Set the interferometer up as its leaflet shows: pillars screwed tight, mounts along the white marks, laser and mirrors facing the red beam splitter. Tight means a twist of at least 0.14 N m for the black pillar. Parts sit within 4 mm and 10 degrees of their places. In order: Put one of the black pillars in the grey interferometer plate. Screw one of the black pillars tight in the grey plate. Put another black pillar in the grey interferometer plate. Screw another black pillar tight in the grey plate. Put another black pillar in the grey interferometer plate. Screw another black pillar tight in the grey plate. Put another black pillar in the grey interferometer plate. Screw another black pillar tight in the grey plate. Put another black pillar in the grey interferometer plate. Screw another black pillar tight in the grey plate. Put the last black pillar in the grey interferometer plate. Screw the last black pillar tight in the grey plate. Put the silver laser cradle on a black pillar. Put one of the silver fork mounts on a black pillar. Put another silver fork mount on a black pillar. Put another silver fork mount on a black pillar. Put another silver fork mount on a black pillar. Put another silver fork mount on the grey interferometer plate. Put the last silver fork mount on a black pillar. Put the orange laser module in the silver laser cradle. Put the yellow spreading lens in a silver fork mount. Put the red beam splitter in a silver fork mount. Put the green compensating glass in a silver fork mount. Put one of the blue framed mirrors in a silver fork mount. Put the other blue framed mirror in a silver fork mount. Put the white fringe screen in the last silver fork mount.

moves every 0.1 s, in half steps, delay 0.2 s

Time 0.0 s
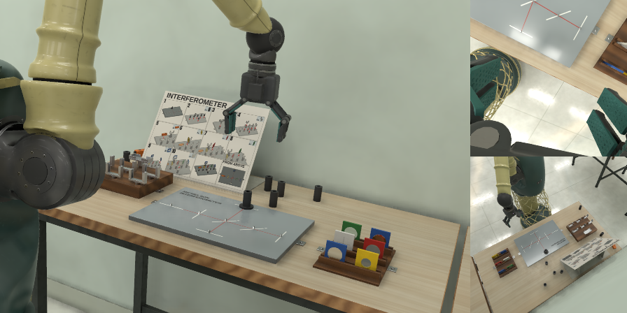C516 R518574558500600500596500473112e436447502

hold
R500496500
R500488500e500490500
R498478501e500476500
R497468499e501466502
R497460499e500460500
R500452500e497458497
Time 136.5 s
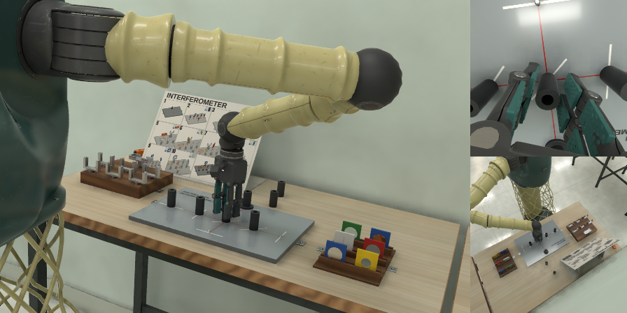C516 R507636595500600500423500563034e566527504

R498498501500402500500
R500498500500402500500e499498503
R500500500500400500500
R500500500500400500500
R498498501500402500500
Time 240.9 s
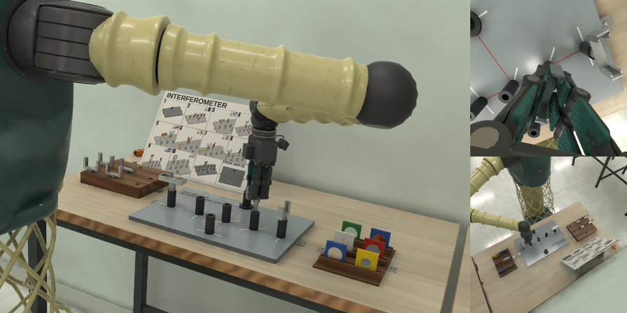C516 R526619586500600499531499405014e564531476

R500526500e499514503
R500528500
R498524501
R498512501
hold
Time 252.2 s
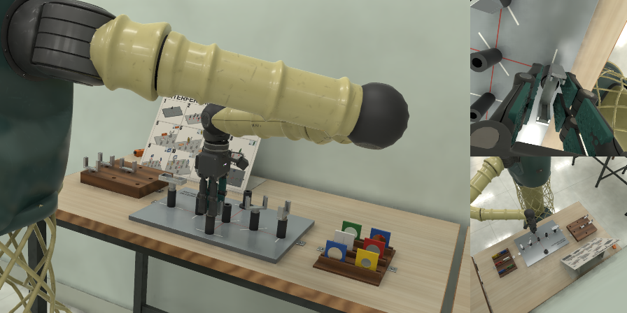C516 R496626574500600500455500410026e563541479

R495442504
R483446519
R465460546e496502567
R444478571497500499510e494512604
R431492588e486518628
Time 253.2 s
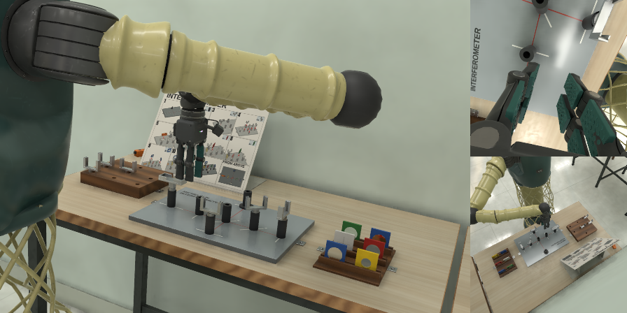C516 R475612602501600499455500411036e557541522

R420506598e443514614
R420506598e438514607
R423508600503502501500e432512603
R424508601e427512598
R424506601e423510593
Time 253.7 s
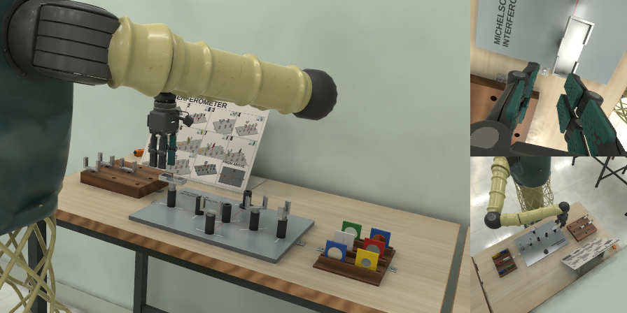C516 R453614630500600499455499411036e540545554

R422508598e419510588
R425510594e418510580
R433518587e420514569
R443528578e428516555
R460544555e445522536
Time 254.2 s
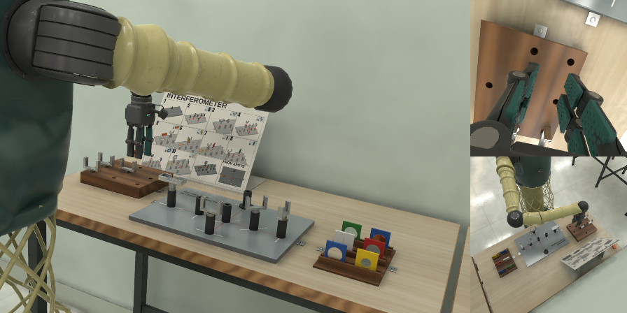C516 R432617657500600499454499411036e517548578

R482558526e469528515
R498560507e487532500
R504550499
R502532499
R500514500
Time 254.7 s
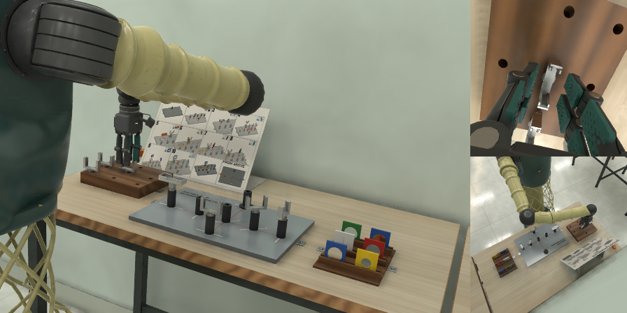C516 R425630667500600499454499411036e508555583

hold
hold
hold
hold
R500500500
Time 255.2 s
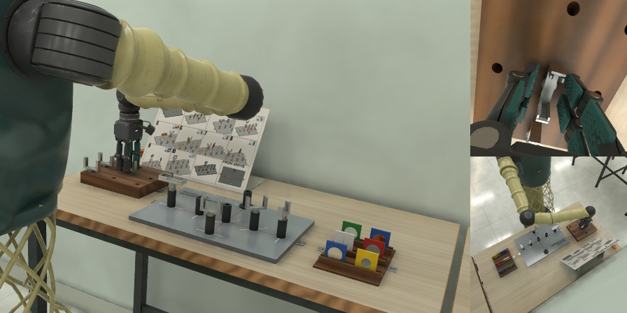C516 R425633667500600500454500411036e508556583

R501500497
hold
hold
hold
R498500501500500500487
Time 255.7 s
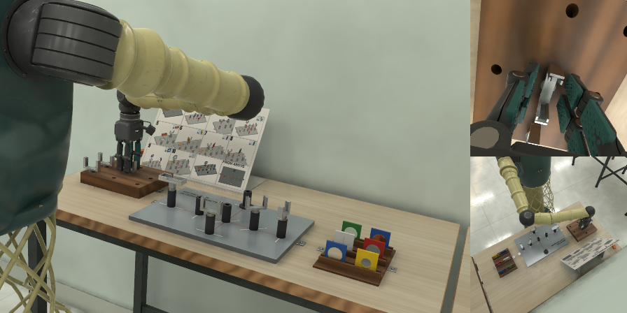C516 R425633667500600500454500411036e509556583

R498498501500498500464
hold
R500500500
hold
R500496500
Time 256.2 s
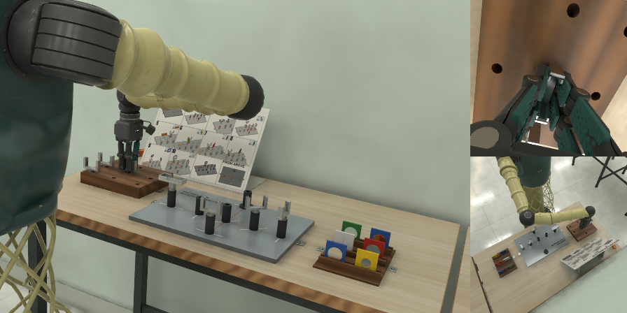C516 R425633667500600500455500411014e509556583

R500482500
R500464500
R501444497
R504430494e515468499
R519424483500494500500e529466487
R539430467499490498500e546464473
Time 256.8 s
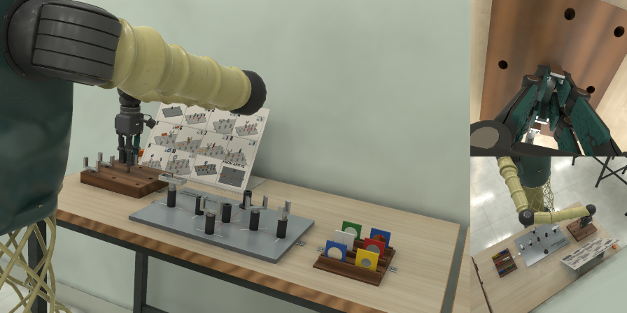C516 R426623667500600500455500411014e511550583

R560446449500484500500e561470457
R577468435498480501500e574478440
R587488427498476501500e581486424
R590496424498476501500e578488419
R591500421497476499500e576486414
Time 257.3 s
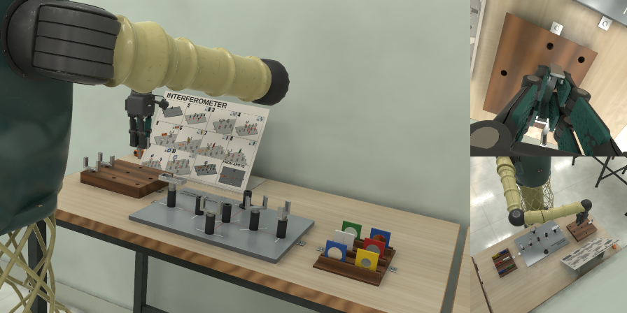C516 R438609656500600501466501406014e524543573

R593500420497474499500e572488409
R591502421498474501500e566492404
R591502421498476501500e565490396
R591502421498476501500e557488397
R591500421497474499500e552488395
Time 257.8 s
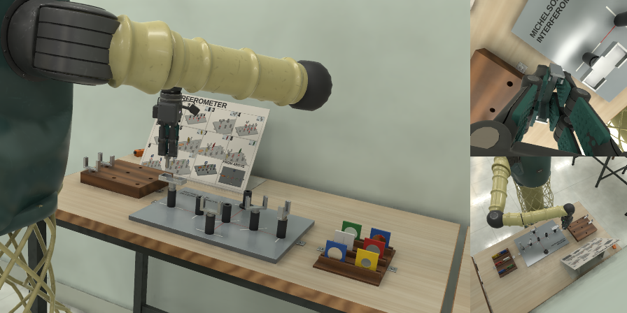C516 R465609632500600501492501400014e548539542

R591500421497474499500
R591502423498476501500
R588502424498476501500e535488388
R583502428500476500500e527492391
R573506438499480498500e520490406
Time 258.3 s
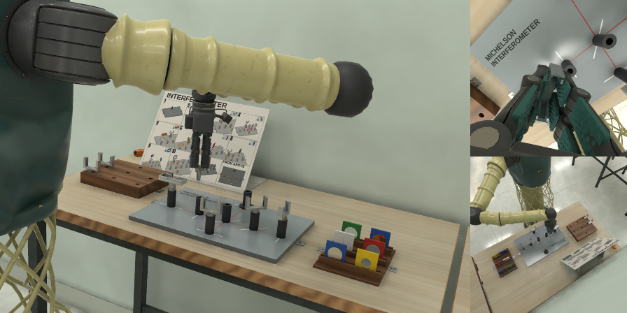C516 R488609613500600500513500401014e559536517

R560508449499484498500e513492423
R539514465497488499500
R522518479498494501500
R510512492500498500500
hold
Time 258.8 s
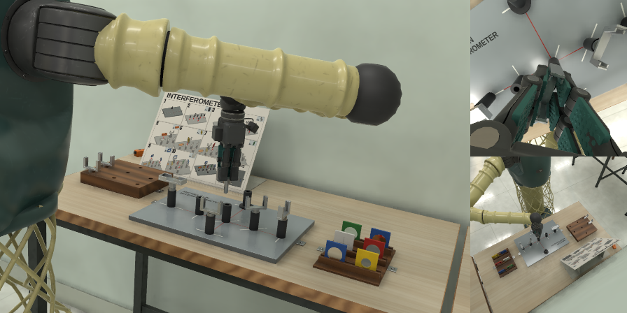C516 R506612596500600500531500405014e564534492

hold
hold
hold
R498498501
hold
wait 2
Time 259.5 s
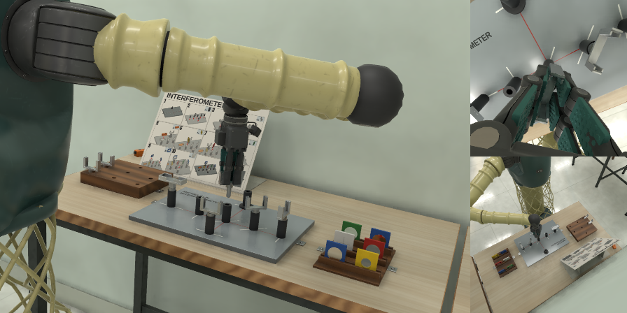C516 R507613595500600500531500405014e564534492

R498512501
R497524499497500499500
R497524499
R498518501
R498516501
R498516501
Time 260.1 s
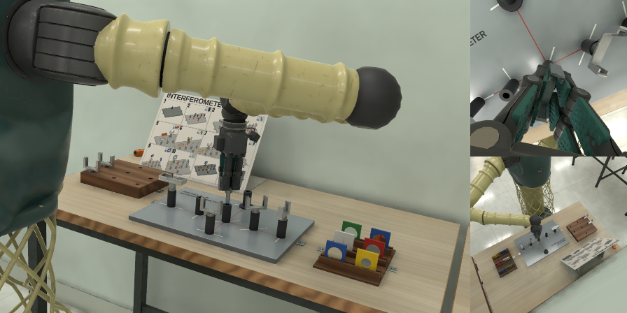C516 R507618595500600499531499405014e564536493

R498520501
R498526501
R498528501
R498526501e497520499
R498514501e499514496
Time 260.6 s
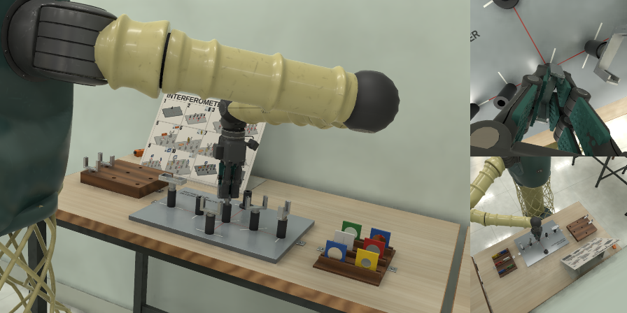C516 R507623595501600499531499405014e563537494

hold
hold
R498502501
R498504501502500499514
R498504501502500499512
hold
